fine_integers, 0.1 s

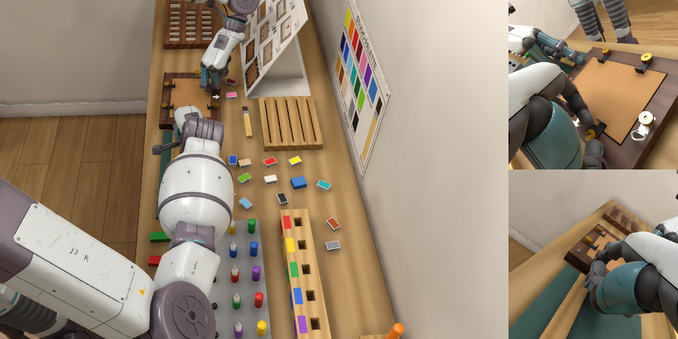R 463 168 12, 2 23 -97, 15 96 23, 0, tips 44 96 117, 40 136 150, 7 50 80. L 597 349 24, 0 -2 -100, 72 70 -2, 10, tips 26 -37 133, 26 -79 136, 9 -54 83. Base. Camera 285 -734 988, 25 60 -76, 94 -34 4
46306,16785,1181,2376,31064,3706,0,4433,9570,11718,3981,13592,14971,731,4959,7998,59737,34915,2445,12227,28905,-286,984,2565,-3667,13317,2619,-7942,13551,859,-5440,8332,0,0,0

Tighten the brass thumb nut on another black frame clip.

46246,16239,-869,2334,31165,2242,0,4481,9561,11765,3681,10970,15580,727,4960,7987,59975,34922,2244,11164,29388,-312,943,2469,-3729,13319,2613,-7961,13547,859,-5437,9058,-8,2,3
